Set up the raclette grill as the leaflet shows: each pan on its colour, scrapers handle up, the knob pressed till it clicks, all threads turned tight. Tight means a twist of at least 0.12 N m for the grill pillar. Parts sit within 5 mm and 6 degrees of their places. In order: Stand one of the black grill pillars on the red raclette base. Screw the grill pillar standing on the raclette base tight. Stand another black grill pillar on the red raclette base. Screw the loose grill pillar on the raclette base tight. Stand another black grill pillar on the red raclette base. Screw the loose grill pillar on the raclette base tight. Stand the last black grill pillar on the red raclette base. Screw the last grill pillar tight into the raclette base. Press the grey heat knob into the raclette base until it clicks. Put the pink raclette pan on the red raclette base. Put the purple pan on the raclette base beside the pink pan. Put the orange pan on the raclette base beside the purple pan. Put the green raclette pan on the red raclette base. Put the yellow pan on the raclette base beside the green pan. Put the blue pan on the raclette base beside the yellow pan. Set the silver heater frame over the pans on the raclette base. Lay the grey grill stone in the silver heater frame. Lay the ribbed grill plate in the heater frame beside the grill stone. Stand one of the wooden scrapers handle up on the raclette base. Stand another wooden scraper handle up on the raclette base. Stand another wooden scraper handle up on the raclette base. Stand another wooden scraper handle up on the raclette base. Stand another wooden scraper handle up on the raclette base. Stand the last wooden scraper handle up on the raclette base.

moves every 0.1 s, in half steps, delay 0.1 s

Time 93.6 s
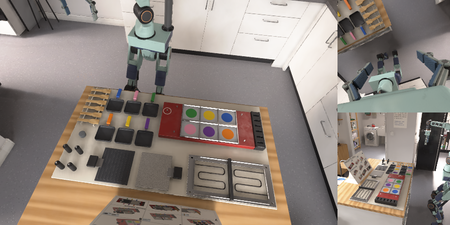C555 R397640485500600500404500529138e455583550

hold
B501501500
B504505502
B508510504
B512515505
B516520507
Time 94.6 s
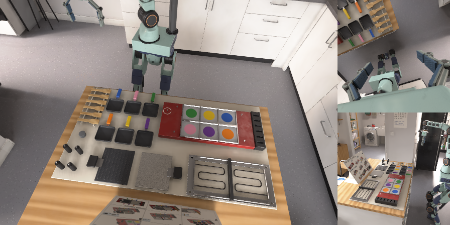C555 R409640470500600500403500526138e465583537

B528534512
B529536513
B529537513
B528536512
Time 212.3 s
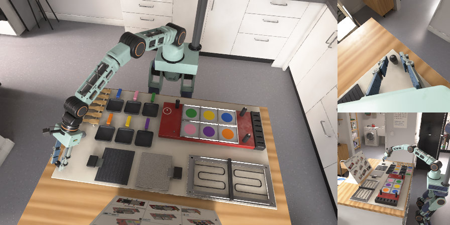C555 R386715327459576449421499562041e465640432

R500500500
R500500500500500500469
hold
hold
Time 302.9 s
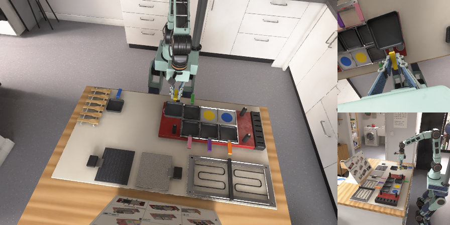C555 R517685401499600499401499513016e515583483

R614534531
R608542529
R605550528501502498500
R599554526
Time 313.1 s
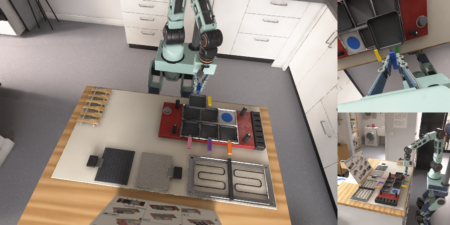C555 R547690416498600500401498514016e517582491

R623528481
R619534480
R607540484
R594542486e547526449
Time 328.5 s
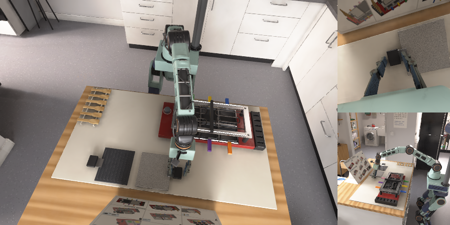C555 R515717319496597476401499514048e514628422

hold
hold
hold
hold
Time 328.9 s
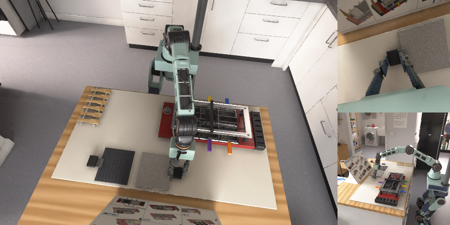C555 R515717319496597476401499514037e514628422

hold
R498492499498500493500
R494482500498500487500
R489466501497500478500
R482454502496500469500
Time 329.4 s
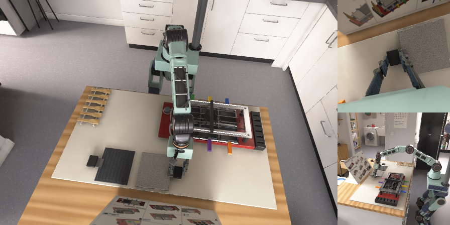C555 R515715319502597475401505514037e512627422

R473442503495500460500
R466436505494500456500
R460434505493500453500
R458434505494500458500
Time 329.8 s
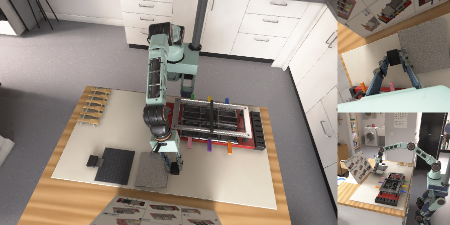C555 R509702320530591471407535512037e496624426

R465432505495500466500
R475426504495500477500
R496416511498500489500
R515416518499500497500
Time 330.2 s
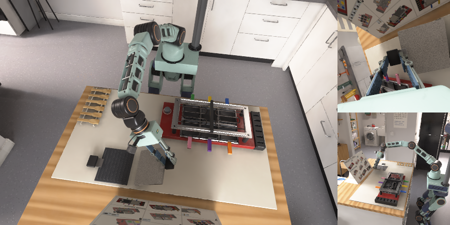C555 R503688322552580468419557511037e482626430

R541416527
R559420537
R572422548
R581426553
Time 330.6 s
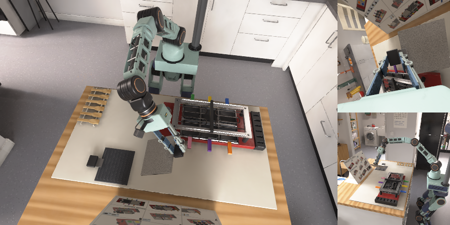C555 R513671328552579467419558511037e486615437

R586432557
R592436559
R594444560
R593454562
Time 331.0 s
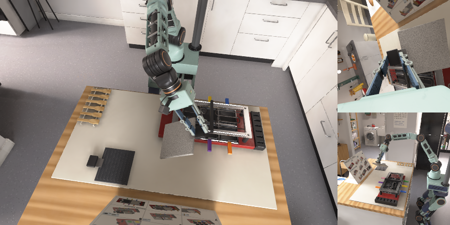C555 R532657340552579467419558511037e494600450

R595464563
R597472563
R600482566
R602492567
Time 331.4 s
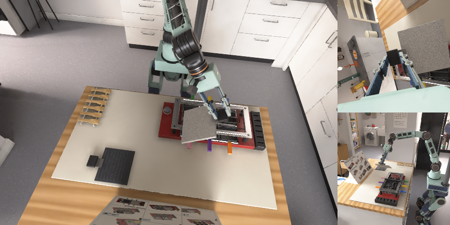C555 R554651354552579467419558511037e503591462

R600504566502498501500
R598514566
R597524563
R590530559
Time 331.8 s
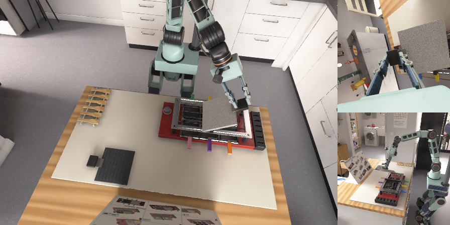C555 R576653368553578468420559511037e511586472

R571532550
R553528537
R530518523
R515510512
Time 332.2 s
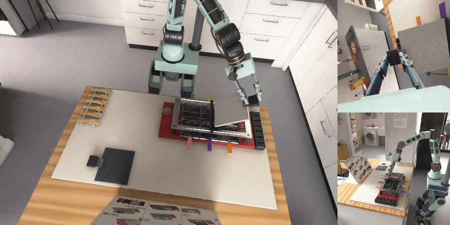C555 R591660377553578468420559511037e515585476

R502500505
hold
R497496501501500504500
hold
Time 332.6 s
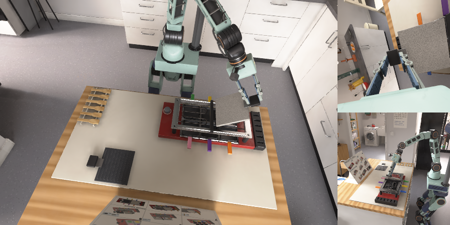C555 R593661378553579468420559511037e515585476

hold
hold
hold
hold
R499502502499500504500
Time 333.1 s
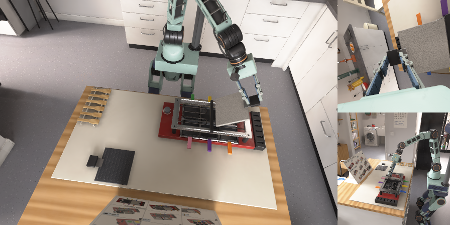C555 R593661378552579468419558511037e516585476

R499510502
R499522502499502504500
R500530500
R504534499501500509500
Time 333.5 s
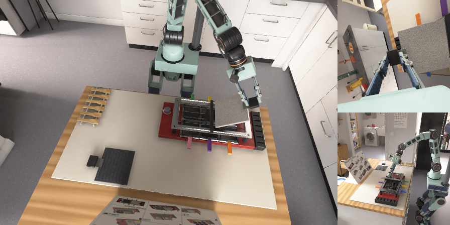C555 R593664378552579467419557511037e516585475

R511536499503500516500
R521540501504500525500
R528544499502500530500
R529546495503500535500
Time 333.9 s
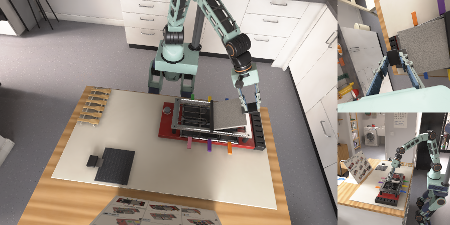C555 R595673378543585469413548512037e519587469

R528548497504500537500
R524548498505500535500
R520546498503500533500
R513538498503500527500
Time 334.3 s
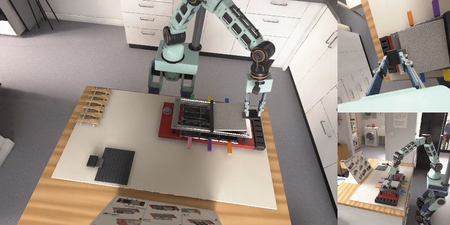C555 R602685377517594472403522514037e533594459

R509534499501500522500
R506526500500500517500
R504522501500498513500
R502514501
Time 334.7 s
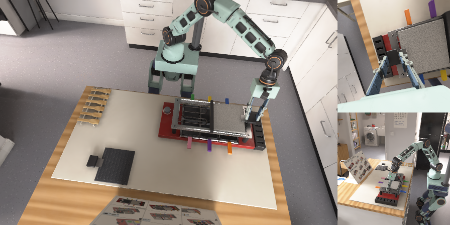C555 R604693376498597475401502515037e544601453

R500508500499500502516
R500506500
hold
hold
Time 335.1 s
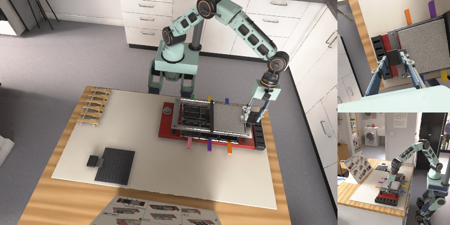C555 R605695376496597474401499515050e546603452

hold
hold
R500496500
R500488500
R500476500
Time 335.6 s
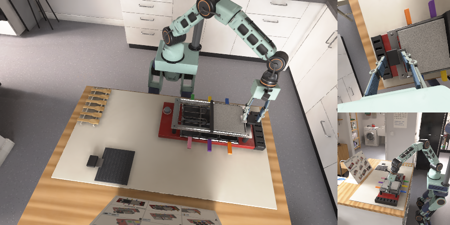C555 R604695376496597474401500514053e546603452

R500466500
R502462501
R502462501
R500472500
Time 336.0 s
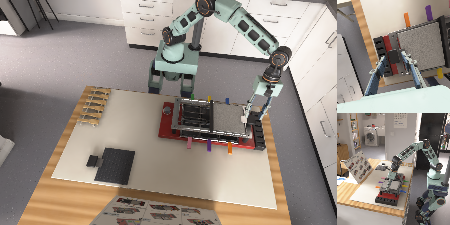C555 R604688376496597474401500514053e545601453

R501484498
R501494498
hold
hold
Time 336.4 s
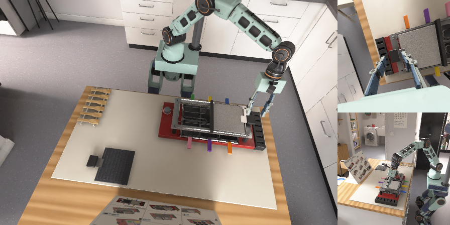C555 R605684376496597474401500514053e545601454

B500498500
B500493500
B500486500
B499479501
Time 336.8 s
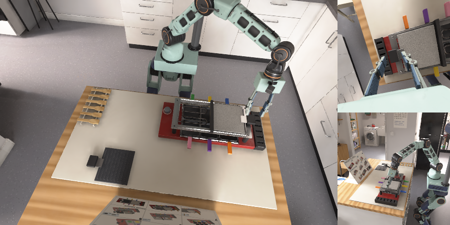C555 R603684376496597474401500514053e544601454

B499474501
B499470501
B499467501
B499467501
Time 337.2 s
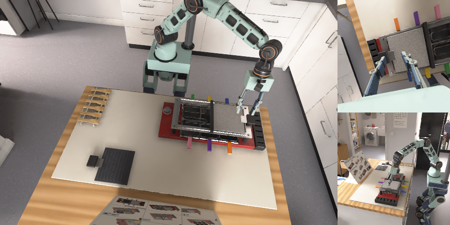C555 R591684379496597474401500514053e533601456

B499469500
B499473500
R500500500 B499478501
B500485501
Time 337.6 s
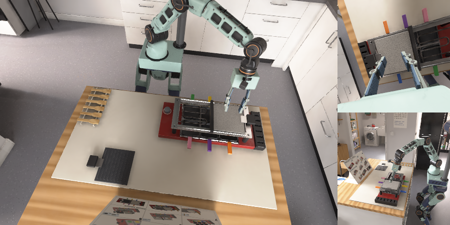C555 R578684381496597474401500514053e520601458

B500492500
hold
hold
hold
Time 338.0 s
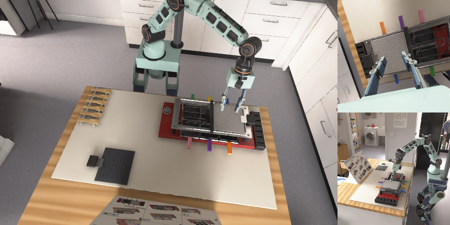C555 R576684382497597474401500514053e515601459

hold
hold
R487500495
R472500490
R445498483
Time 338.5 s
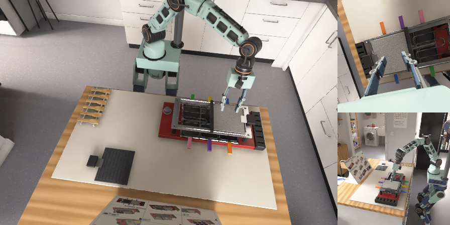C555 R575684381496597474401500514053e515601459

R424496476
R402496470
R391498466
R385500464
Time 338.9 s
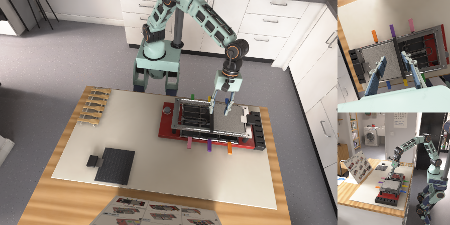C555 R559683376497597474401500514053e507597461

R383502464
R384504462
R385506464
R386508463
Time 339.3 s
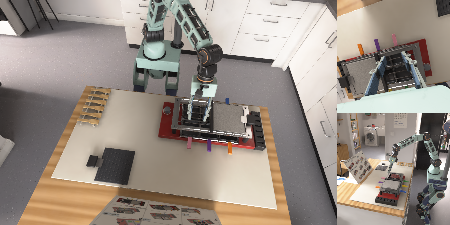C555 R533684369497597475401500514053e496594462

R387510465
R385512464
R385514464
R385516464
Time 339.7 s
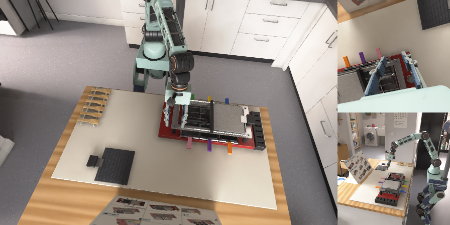C555 R508686361497597475401500514053e488594460

R390518464
R386520463
R387524465
R387524465
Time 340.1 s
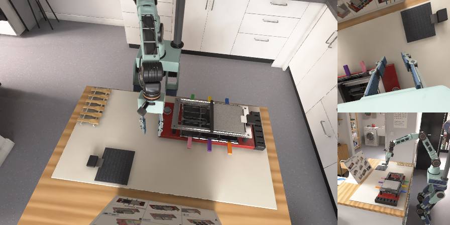C555 R483690353497597475401500514053e479598454

R387526465
R389528466
R387530465500502500500
R390530464e444554461
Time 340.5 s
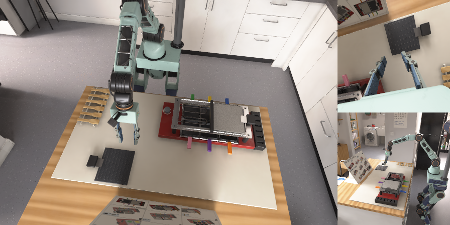C555 R458696345497597475401500514053e469605447

R392534465499500502500e445560464
R391536466e449566463
R399536469e453570465
R414532472e460566469
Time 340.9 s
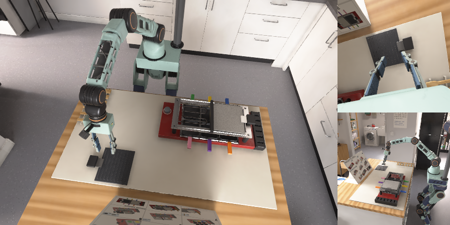C555 R434703338497597476401500514053e457619438

R435526480
R460518486
R481512493
hold
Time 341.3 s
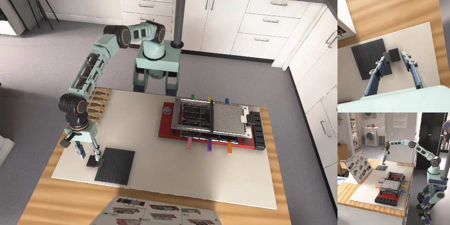C555 R419709333497597476401500514053e450632433

hold
hold
hold
hold
